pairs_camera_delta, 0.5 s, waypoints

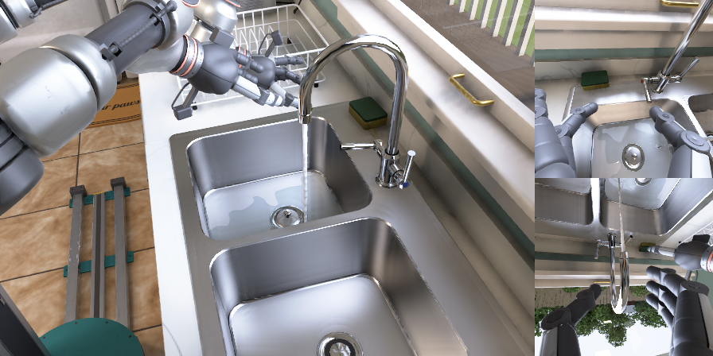R -9 -150 816, 70 16 70, -53 -54 65, 65, tips 0 -42 145, 23 40 146, 0 40 147, -23 40 146. L 78 -186 1071, 86 34 37, 6 66 -75, 74, tips 0 47 145, 23 -102 129, 0 -45 147, -23 -103 129. Camera 1660, -6 -74 -67

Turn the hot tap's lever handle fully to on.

done
